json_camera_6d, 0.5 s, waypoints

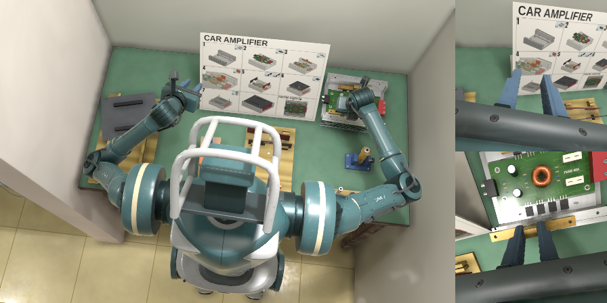R 421 -138 1584, 6 11 99, 99 15 -8, 19. L -107 -207 1413, 32 -50 80, 92 35 -15, 30. Base. Camera 1539, -2 -35 -93
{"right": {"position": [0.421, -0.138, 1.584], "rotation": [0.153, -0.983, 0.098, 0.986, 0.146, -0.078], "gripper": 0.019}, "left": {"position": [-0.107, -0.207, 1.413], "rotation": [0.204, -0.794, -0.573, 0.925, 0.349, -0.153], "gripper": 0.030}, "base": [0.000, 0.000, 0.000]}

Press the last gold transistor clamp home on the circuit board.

{"right": {"position": [0.459, -0.145, 1.623], "rotation": [0.176, -0.980, 0.096, 0.982, 0.168, -0.085], "gripper": 0.000}, "left": {"position": [-0.107, -0.208, 1.413], "rotation": [0.204, -0.794, -0.573, 0.925, 0.349, -0.153], "gripper": 0.030}, "base": [0.000, 0.000, 0.000]}
